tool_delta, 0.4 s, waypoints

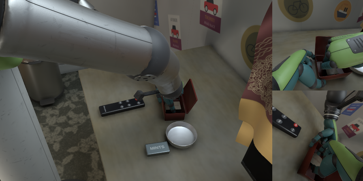R 132 721 692, 27 96 2, -5 -1 100, 22, tips 15 21 124, 15 71 125, 6 45 63, -10 44 56, -22 41 51. L 131 730 734, 10 72 -68, -98 -2 -17, 45, tips 14 -7 124, 15 -88 125, 6 -45 62, -10 -42 56, -22 -42 51. Camera 744, 0 68 73, 100 0 0

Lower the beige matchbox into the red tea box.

R500499498500500500503t500498500i500501500m500500500r501499500l501500501 L500500500500500500484t501477498i501524498m500501501r500500500l501501501
